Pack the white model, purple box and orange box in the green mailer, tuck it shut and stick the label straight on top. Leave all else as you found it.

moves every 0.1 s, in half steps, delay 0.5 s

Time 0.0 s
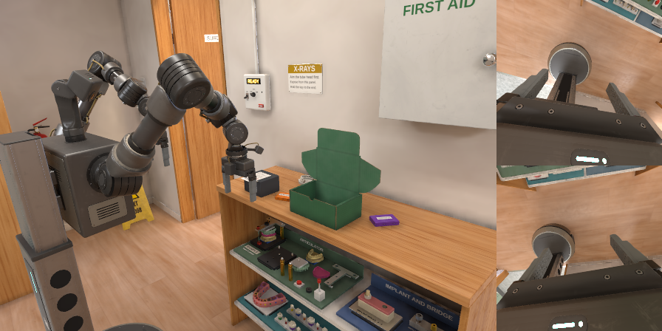C518 R484606505500600500570500429110e459508453 L405590562500600500570500429110e354497600

hold
R500498500 L500498500
R500492500e500492500 L500492500e500492500
R500482500e500482500 L500482500e500482500
R500472500e500470500 L498472501e500470500
R498464501e500464500 L498464501e501464502
R498456501e500458500 L498456501e500458500
R500446500e496452498 L499448498e497452500
R500442500e493448498 L499442498e495450497
R499448498e496452498 L499448498e496452498
R497454500e500456500 L500454500e500456500
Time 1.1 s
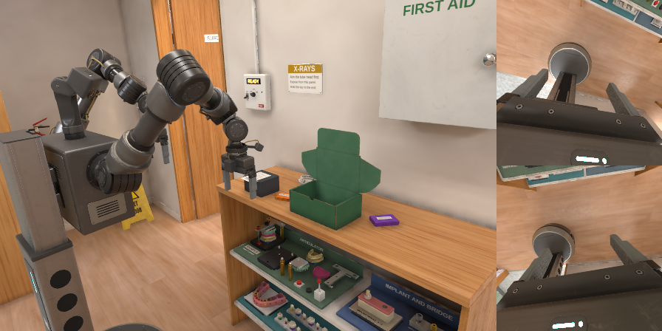C518 R484603505500600500570500429110e459505453 L405587562500600500570500429110e354494600

R500458500e502456499 L501458502e501456502
R501456502e501454502 L501456502e500454500
R500454500e500454500 L500454500e500454500
R499454498e500454500 L499454498e500454500
R499452498e500454500 L499452498e500454500
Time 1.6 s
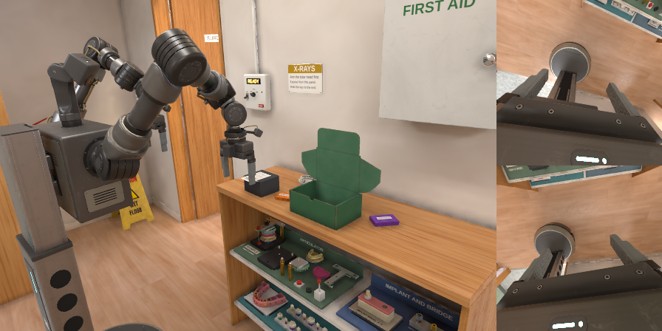C518 R484591505500600500570500429110e458494453 L405574561500600500570500429110e353483599

R500454500e501454502 L500454500e500454500
R501454502e500454500 L501454502e500454500
R500456500e500454500 L501456502e500454500
R498456501e500456500 L498456501e501454502
R498454501e500454500 L497454500e500454500
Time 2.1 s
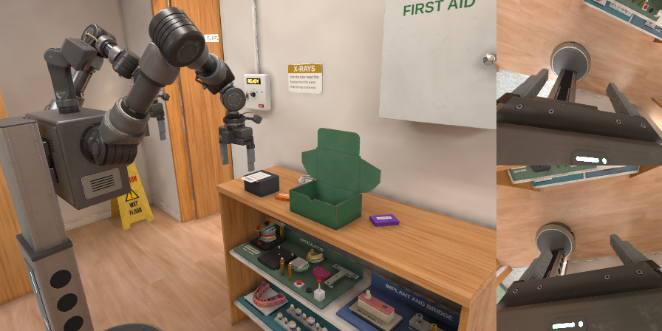C518 R484580505500600500570500429110e458483453 L405563562500600500570500429110e353472599

R498454501e500456500 L497454500e500454500
R500452500e499454498 L500452500e500454500
R500454500e500454500 L500454500e501454502
R500454500e500454500 L500454500e501454502
R500454500e500454500 L500456500e500454500
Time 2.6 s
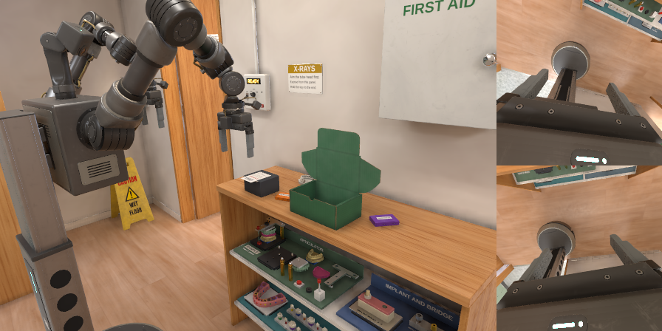C518 R484568505500600500570500429110e458471453 L405552562500600500570500429110e353461599

R500454500e500454500 L500454500e500454500
R500454500e500454500 L500454500e500454500
R499454498e500454500 L500454500e500454500
R497456500e500456500 L500456500e500454500
R498456501e502456499 L500456500e500456500
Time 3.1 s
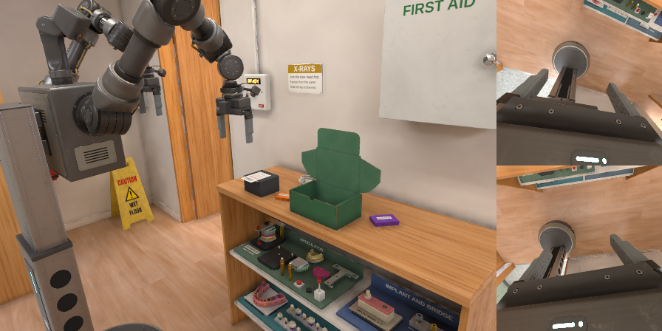C518 R484557505500600500570500429110e458460453 L405541562500600500570500429110e353449599

R500456500e500456500 L498456501e500456500
R500456500e500456500 L498456501e500456500
R500458500e501456502 L498458501e501456502
R498464501e506460500 L500464500e504458502
R500472500e507466502 L500472500e507466502
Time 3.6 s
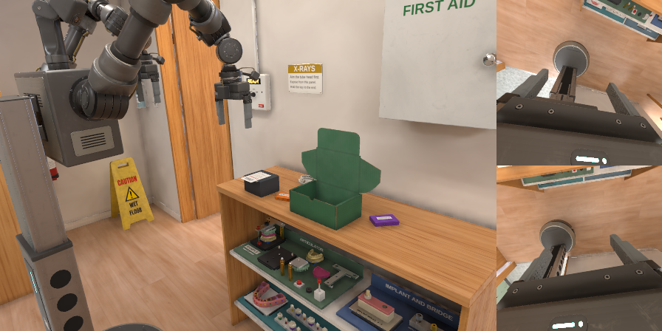C518 R484546505500600500570500429110e458449453 L405529562500600500570500429110e353438599

R500482500e504478502 L500484500e504478502
L500492500
hold
hold
B500500498
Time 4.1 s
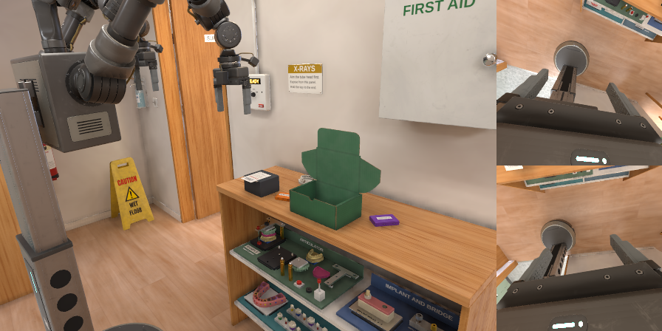C518 R484536505500600500570500429110e458438453 L405519562500600500570500429110e354428600

B500500492
B500500482
B500500472
B500500464
R500500494 B500500455
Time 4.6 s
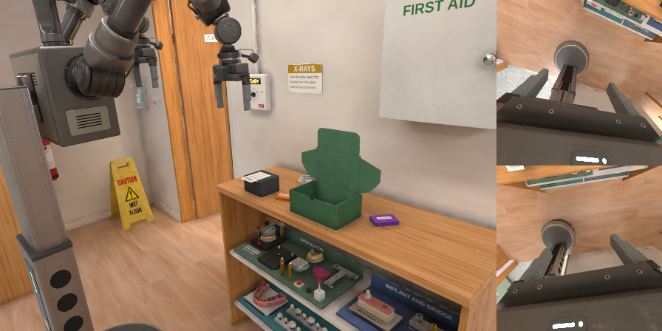C518 R484534505500600500570500429110e459436453 L405517562500600500570500429110e354425600

B500500447
B500500440
L499498498 B500500434
B500500427
R499498498 B500500423
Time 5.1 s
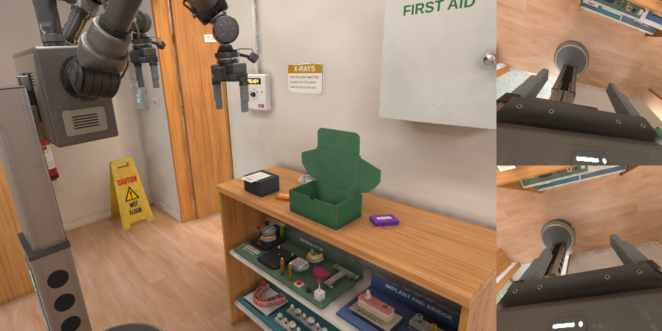C518 R483534495500600500565500424110e454436445 L408517557500600500565500424110e360425598

R497500497 L499500496 B500500420
B500500417
B500500415
B500500414
B500500416
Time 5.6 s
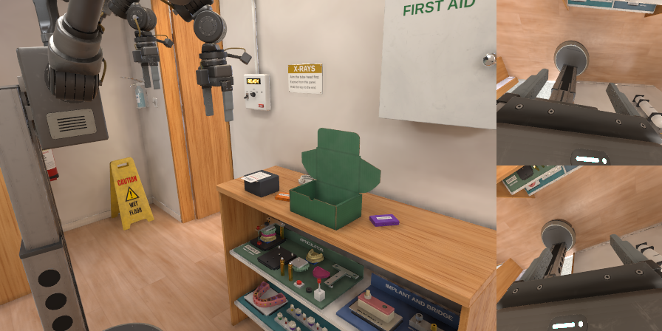C518 R475534464500600500546500411110e435436421 L416517541500600500546500411110e378425592

R498498501 B500500418
B500500420
B500500425
B500500428
B500500434
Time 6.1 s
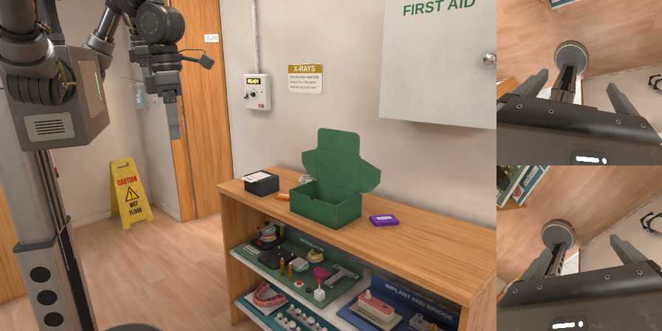C518 R453534425500600500518500402110e403436397 L420517517500600500518500402110e399425577

B500500441
B500500448
R503498503 L501500504 B500500456
B500500464
B500500474
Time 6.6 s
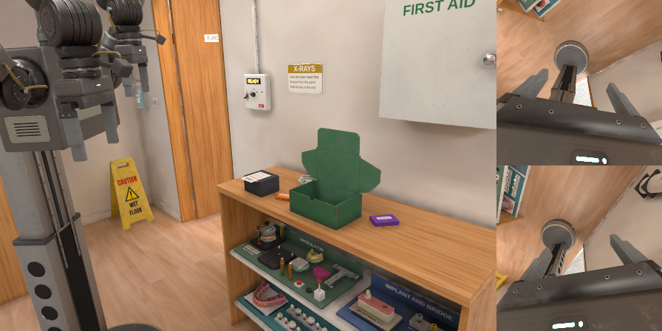C518 R423534397500600500489500401110e366436384 L416517494500600500489500401110e414425557

R503500503 B500500484
L503500503 B500500493
B504500499
B511500500
B520500500
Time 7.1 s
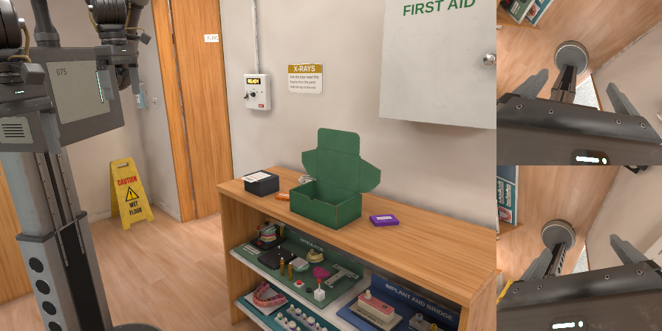C518 R400534384500600500472500404110e343436382 L411517481500600500471500404110e420425544

R509502498 B528500500
B536500501
B544500501
B551500500
B556500500
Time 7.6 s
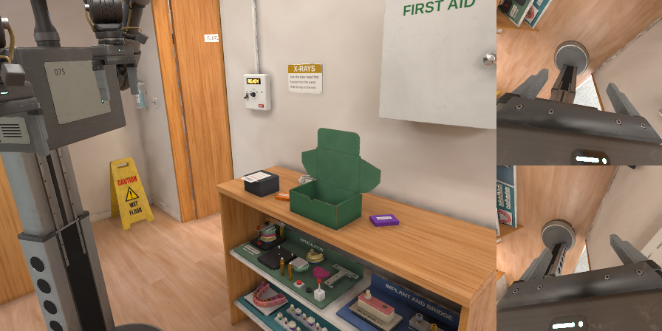C518 R397533382500600500469500405110e341436381 L411517479500600500468500405110e423425541

B562500500
B566500500
B569500500
L504500499 B571500500
B574500500
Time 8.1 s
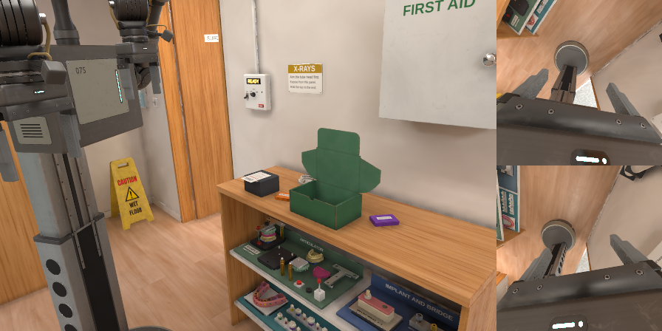C518 R417534376500600500469500405110e360436375 L431517472500600500469500405110e442425535

B574500500
B572500500
B570500500
B567500500
B563500500
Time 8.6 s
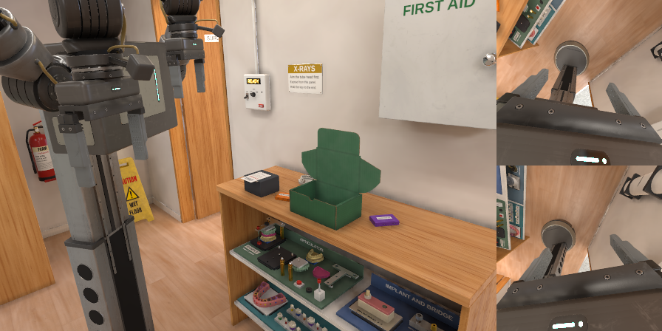C518 R451534365500600500469500405110e393436364 L464517461500600500469500405110e475425524

B559500500
B552500500
B545500500
B539500500
B531500500
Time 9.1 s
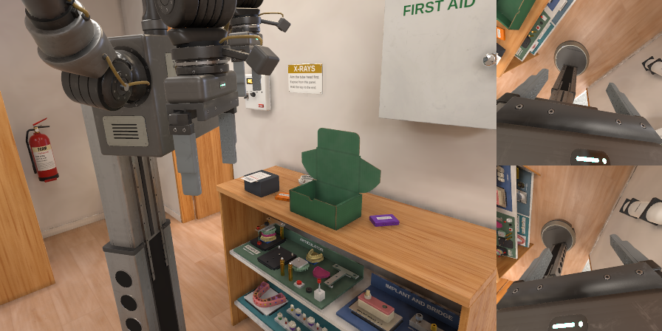C518 R487534353500600500469500405110e428436352 L501517450500600500469500405110e511425512

B522500500
B514500500
hold
B501500505
B499500515
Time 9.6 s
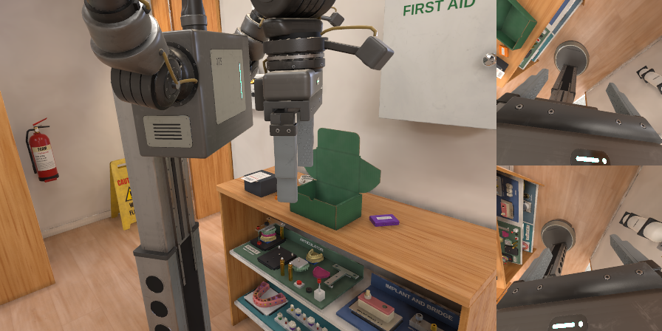C518 R512534345500600500469500405110e454436344 L526517441500600500469500405110e536425504

B499500526
B500500536
R508500503 B500500544
B500500553
L503500503 B500500561
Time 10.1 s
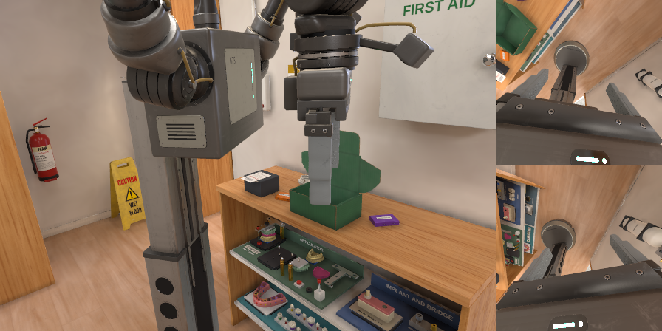C518 R518534343500600500469500405110e460436342 L532517439500600500469500405110e542425502

B500500567
B500500573
R500498503 B500500578
L500500503 B500500580
R503500503 B500500583
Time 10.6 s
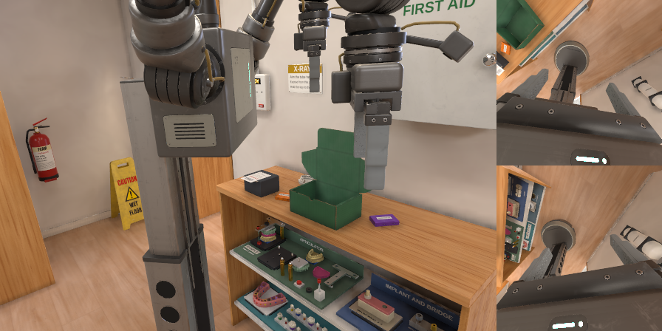C518 R536534352500600500482500402110e479436343 L536517449500600500482500402110e538425513

B500500584
B500500585
B500500583
B500500578
B500500574
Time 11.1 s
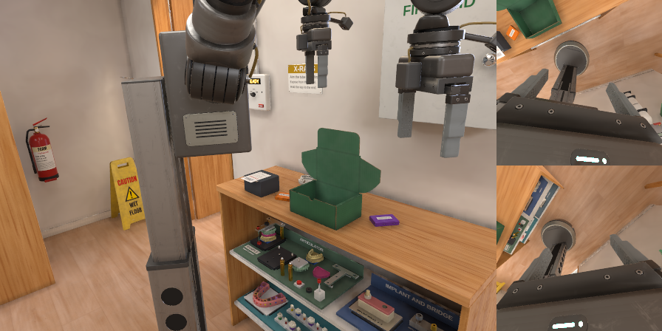C518 R566533377500600500509500400110e514436353 L540517471500600500509500400110e525425532

B500500570
B500500563
B500500556
R499500498 B500500548
B500500538
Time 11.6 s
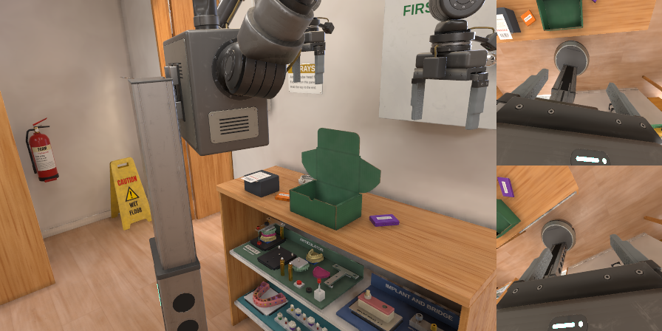C518 R591533413500600500538500408110e548436374 L538517494500600500538500408110e505425549

R499500496 B500500529
L500500497 B500500519
hold
R499500496 L502500496
hold
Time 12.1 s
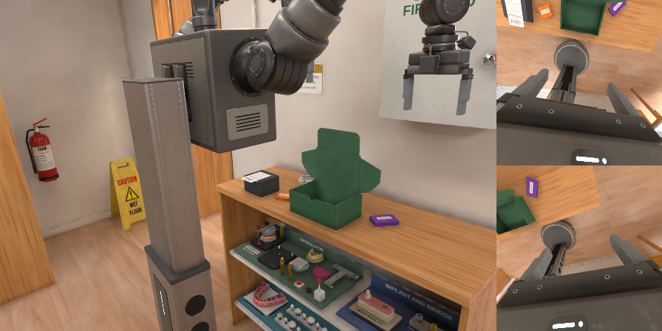C518 R602534443500600500558500418110e568436396 L532517511500600500558500418110e488425557

hold
hold
hold
L500516518498488501482
L501534538498472501500
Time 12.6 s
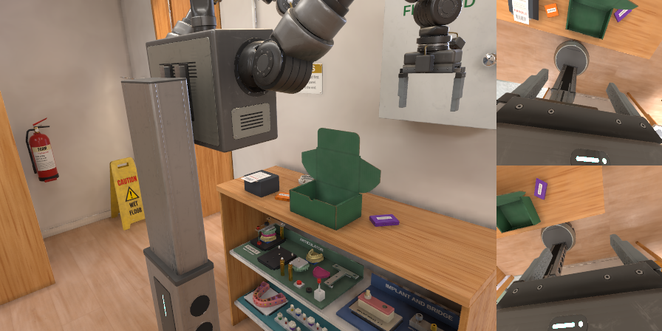C518 R603534451500600500563500422110e573436402 L530517515500600500563500422110e483425558

L504554563496456501500
L508568580496444501500
L506576590494436502500
L507578591496434501500
L506578590496434501500
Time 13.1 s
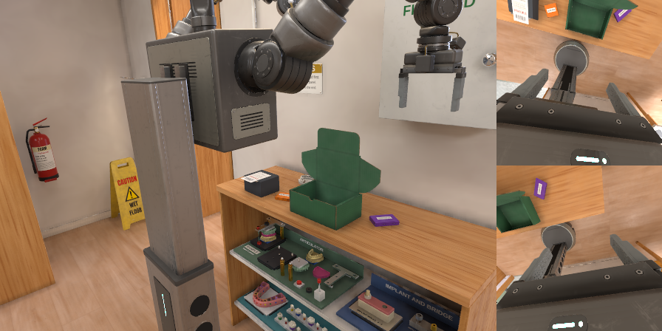C518 R603534451500600500563500422110e573436402 L530518516500600500564500423110e484425559

L506578590496434501500e506556577
L506576590494434500500e499558575
L506576593494434500500e493560575
L506576593496434498500
L507576594496434498500
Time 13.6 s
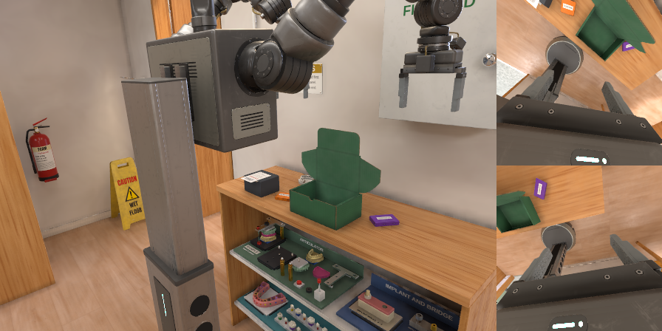C518 R603534451500600500563500422110e573436401 L532534534499600495592499460092e489436576

L507574594496434498500
L507574594495432497500
L506574595496430495500
L507574594496432495500
L513576592496432495500e473584555
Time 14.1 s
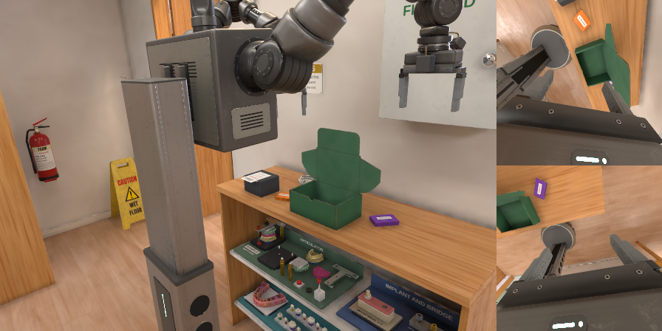C518 R603534451500600500563500422110e573436401 L533553556502600491599499515092e488451595

L516580589496430495500e479590547
L523582585499430496500
L528584582500430494500
L535584575499430493500
L542586570499430493500e508588509
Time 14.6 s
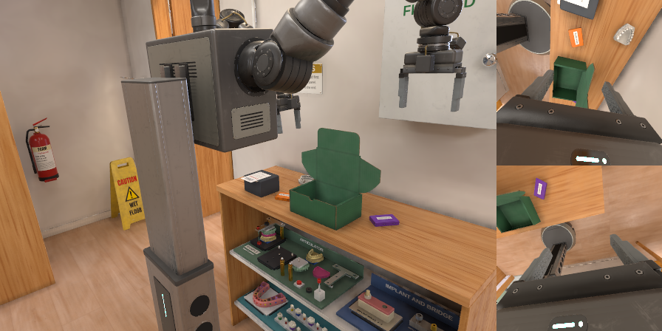C518 R603534451500600500563500422110e573436402 L535571579510599490574499567092e483468611

L548588565499430493500e517596501
Re500500500 L551592559500430494500e529598488
L554590554502432493500
L554590551502434493500
L548568540502448493500
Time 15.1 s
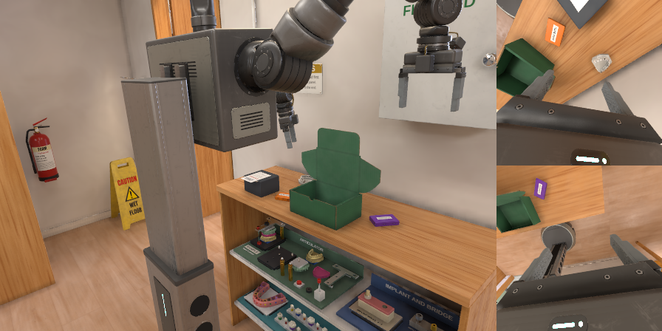C518 R603534451500600500563500422110e573436402 L541592600518598496524499597092e480489619

L535550525502462496500
L520526511500480497500
hold
hold
L502498499502500499500
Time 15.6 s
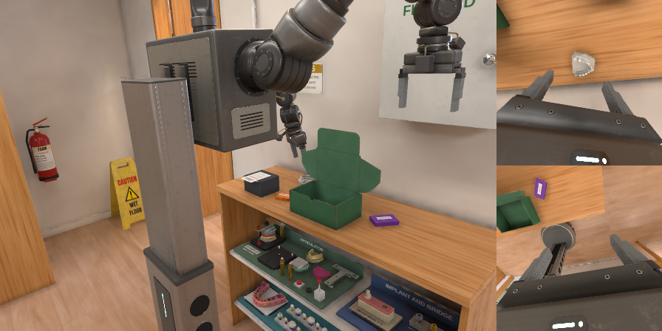C518 R603534451500600500563500422110e573436402 L552614615521597508466500594092e487512616

hold
hold
hold
L501524502
L503548503500498500500
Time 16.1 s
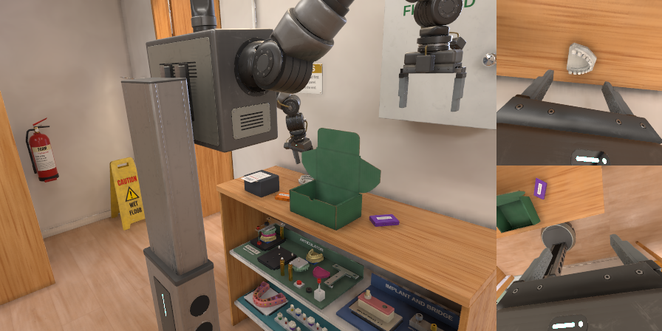C518 R603534451500600500563500422110e573436402 L557621619521597512450500587092e491519612

L503576503
L504582505500498500500
L503574503500498500500
L501554502
L501530502
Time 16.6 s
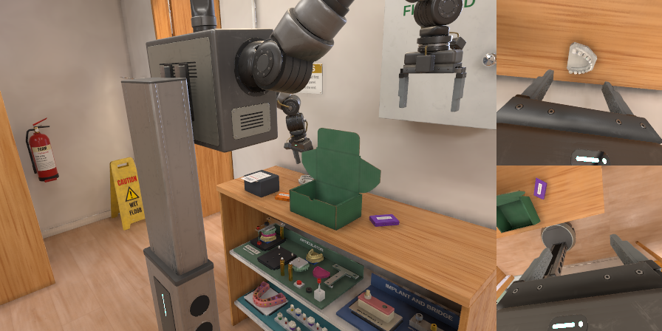C518 R603534451500600500563500422110e573436402 L557622619521597512450500586092e491519611

hold
hold
L499498498500500500497
hold
hold
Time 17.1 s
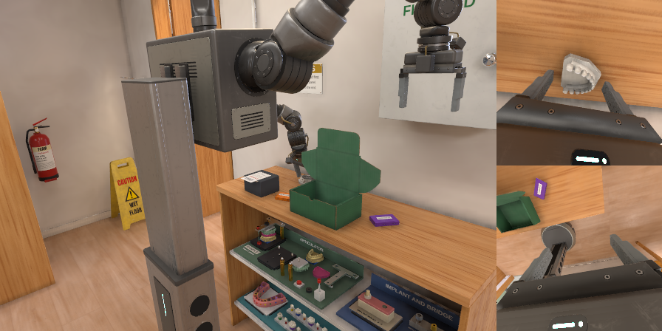C518 R603534451500600500563500422110e573436402 L558639620521597512448500586092e495533604

L500500500500500500497
hold
L500500500500500500497
hold
L500500500500500500497
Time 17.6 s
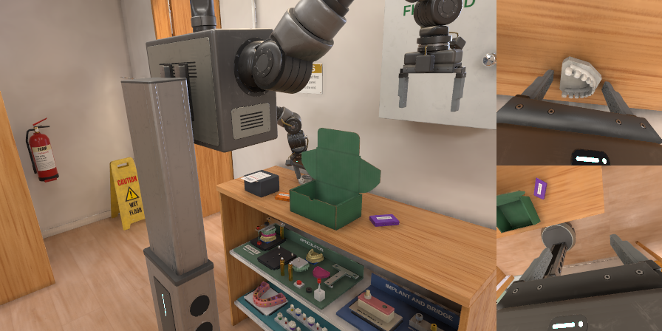C518 R603534451500600500563500422110e573436402 L558641620521597512448500586090e495534603

hold
L500500500500500500497
hold
L500500500500500500497
hold
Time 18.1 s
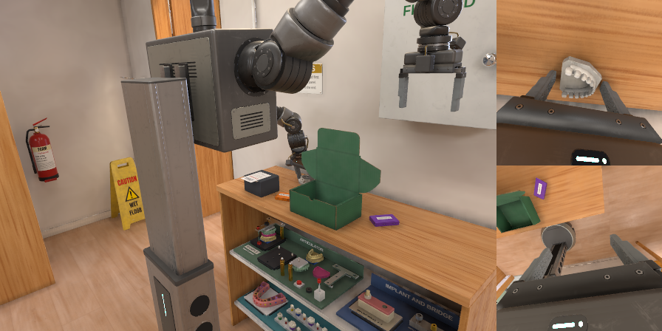C518 R603534451500600500563500422110e573436402 L558641620521597512448500586084e495534603

L500500500500500500497
hold
L500500500500500500497
hold
L500498500500500500497
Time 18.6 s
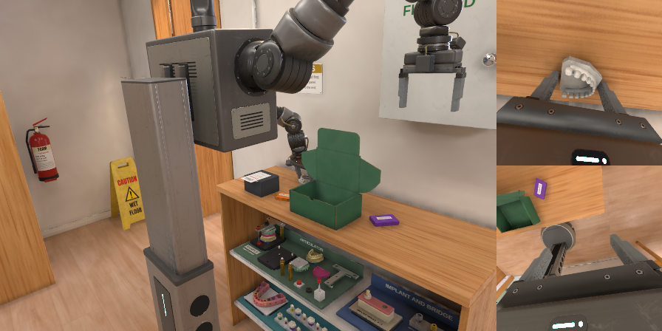C518 R603534451500600500563500422110e573436402 L558641620521597512448500586075e496534603

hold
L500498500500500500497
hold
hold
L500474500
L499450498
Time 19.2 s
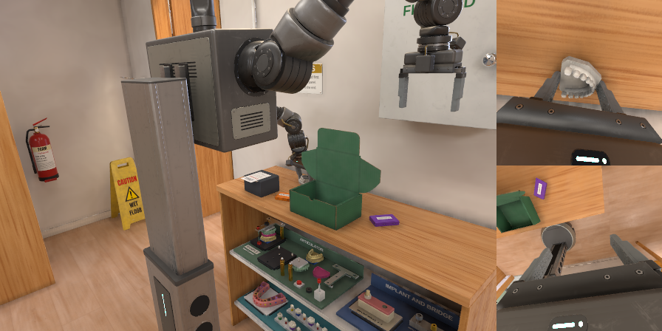C518 R603534451500600500563500422110e573436402 L558641620520597512448500586068e496535602

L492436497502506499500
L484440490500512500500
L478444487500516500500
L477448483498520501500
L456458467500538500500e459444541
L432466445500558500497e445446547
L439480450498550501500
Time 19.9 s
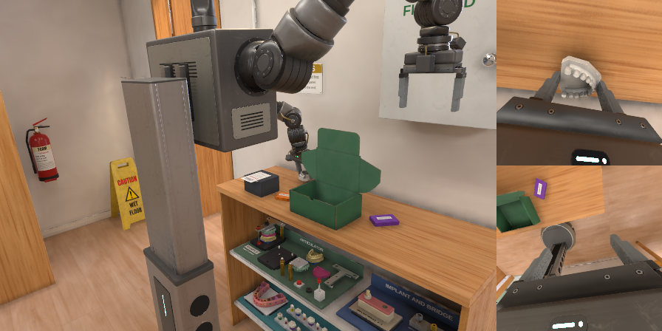C518 R603534451500600500563500422110e573436402 L558633619521597512449500586068e494528607

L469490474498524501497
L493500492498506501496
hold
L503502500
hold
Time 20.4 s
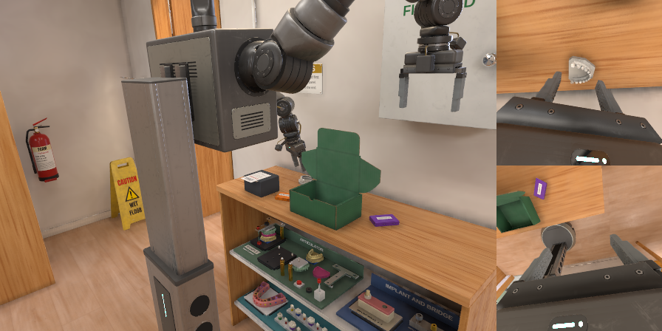C518 R603534451500600500563500422110e573436402 L548622612524597507474499597063e484515617

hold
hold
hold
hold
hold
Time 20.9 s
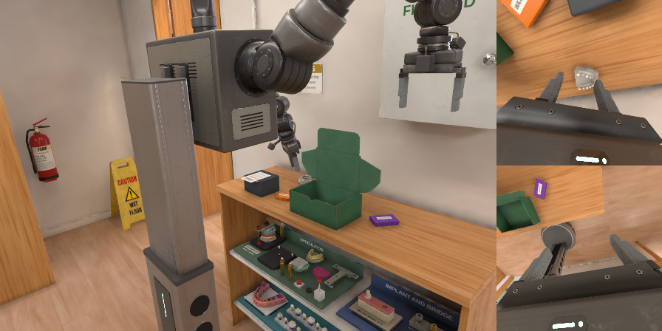C518 R603534451500600500563500422110e572436402 L545621609524597504485500599058e482514619

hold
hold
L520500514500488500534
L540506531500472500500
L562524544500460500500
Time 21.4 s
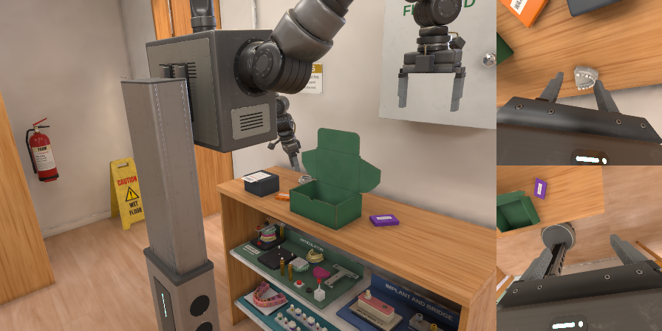C518 R603534451500600500563500422110e572436402 L545620609524597504485500599058e482514619

L567548548500458500500
L547572533502470499500
L521586516
L501576504502496499500
L497556500502500499497
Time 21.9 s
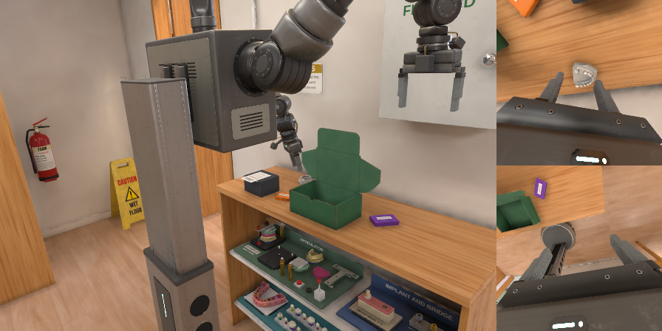C518 R603533451500600500563500422110e572436402 L548621612523597505477500597062e484515617

L497530500
L499512498500500500497
L502502499500500500497
hold
L500500500500500500497
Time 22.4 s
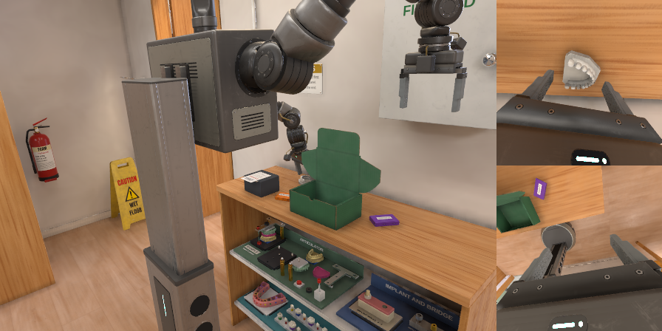C518 R603534451500600500563500422110e572436402 L558637618522597510457500590092e494530606

hold
L498500501500500500497
hold
L500500500500500500497
hold
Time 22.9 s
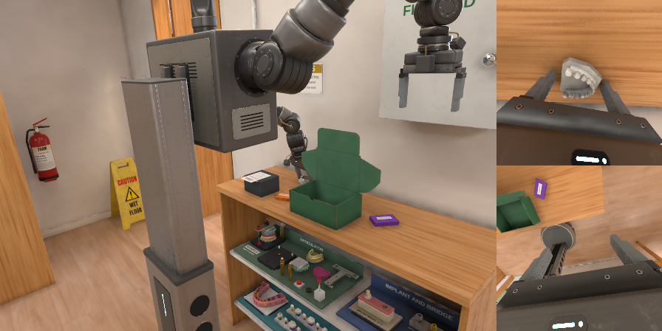C518 R603534451500600500563500422110e572436402 L557640618522597510457500590086e494533604

L500500500500500500497
hold
L500500500500500500497
hold
L500500500500500500497
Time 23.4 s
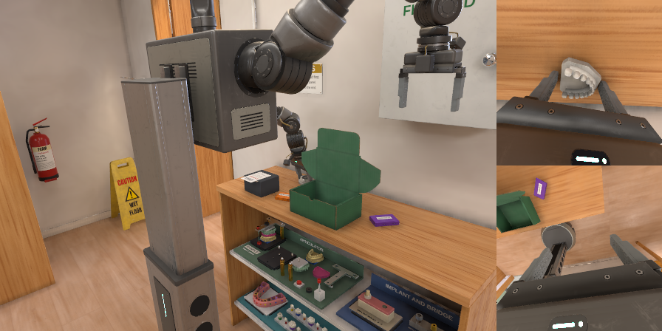C518 R603534451500600500563500422110e572436402 L557641619522597510457500590077e494534604

hold
L500498500500500500497
hold
hold
hold
